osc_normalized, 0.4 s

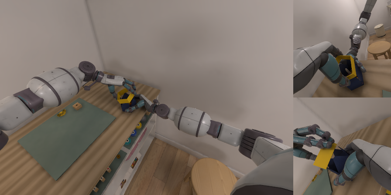R 754 -149 859, 30 94 -18, 95 -32 -6, 102, tips 21 -6 153, 30 121 155, 6 113 155. L 756 -140 943, -9 -33 -94, 27 90 -34, 98, tips 21 0 154, 34 -121 156, 9 -116 155. Base. Head -24 44. Camera 182 -33 1464, 66 -29 -69, -41 -91 0

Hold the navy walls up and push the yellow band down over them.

[0.000, 0.000, 0.000, 0.000, 0.000, 0.000, -0.68, 0.000, 0.000, 0.000, 0.000, 0.000, 0.000, 0.000, 0.000, 0.000, -0.028, -0.093, -0.046, 0.328, -0.089, 0.000, -0.39, 0.000, 0.000, 0.000, 0.000, 0.000, 0.000, 0.000, 0.000, 0.000, 0.000, 0.000, 0.000, 0.000, 0.000]
